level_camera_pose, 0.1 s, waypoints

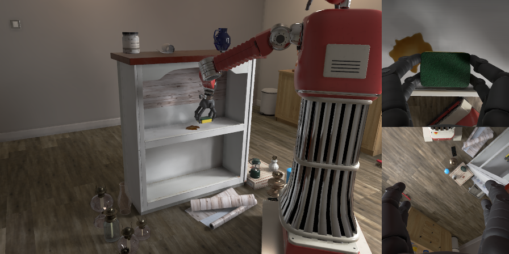R 694 -101 1714, 0 100 0, -97 0 24, 126, tips 18 -74 147, 18 74 147, -18 74 147, -18 -74 147. L 95 563 1843, -11 97 20, 87 -1 49, 73, tips 18 44 147, 18 -44 146, -18 -45 147, -18 45 146. Camera 1082, 0 32 95, 100 -1 0
R673475678500600500403500524126t500500500i500500500m500500500r500500500 L524641711489597520587499549073t500500500i500500500m500500500r500500500

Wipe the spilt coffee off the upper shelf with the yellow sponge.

L522642714489597521587500549070t500499500i500501500m500502500r500498500
